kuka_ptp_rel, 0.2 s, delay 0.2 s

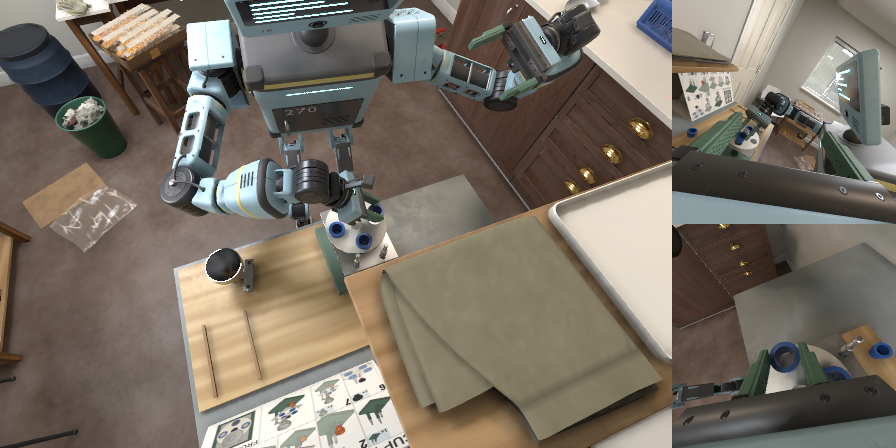R joints 105 20 -68 102 -91 65 -12, 472 90 214, 1 70 -71, 100 -1 0, 39. L joints 49 64 36 119 -40 75 -2, 340 325 474, 31 -95 -7, -90 -31 31, 110. Torso joints 397. Base. Camera 849 -69 900, -46 7 -89, 17 99 0

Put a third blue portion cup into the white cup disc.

R: GRIP(34.7)
